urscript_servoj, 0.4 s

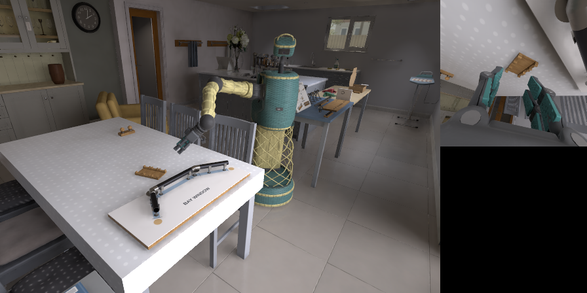R joints 109 38 42 54 80 81 -73, 934 -689 908, -3 -70 -71, 100 -4 0, 52. Torso joints 538. Base. Camera 2191 -386 1483, -91 -5 -40, -6 100 2
servoj([1.9110, 0.6703, 0.7274, 0.9471, 1.3960, 1.4218, -1.2825])
rq_move(137)
set_torso([0.538])
set_base([0.000, 0.000, 0.0000])

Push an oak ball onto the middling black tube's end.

servoj([1.9075, 0.6647, 0.7281, 0.9409, 1.3978, 1.4238, -1.2841])
set_base([-0.063, 0.003, -0.0986])
